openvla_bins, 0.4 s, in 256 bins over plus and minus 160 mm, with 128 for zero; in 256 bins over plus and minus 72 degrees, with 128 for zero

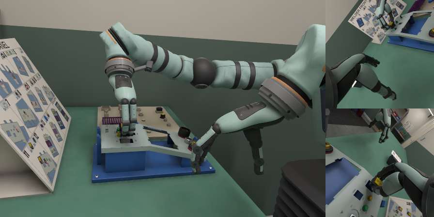R -79 41 529, -7 96 29, 24 30 -92, 17, tips 13 25 104, 20 55 105, 6 55 105. L 102 91 375, -7 95 30, 100 7 1, 81, tips 13 10 103, 17 -88 105, 3 -88 105. Base. Camera 294, 7 -95 -29

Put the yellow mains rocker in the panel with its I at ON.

128 135 131 126 127 129 8 128 128 128 128 128 128 128 128 128 128 128 128 128 128 128 255 128 128 128 128 128 128 128 128 128 128 128 128
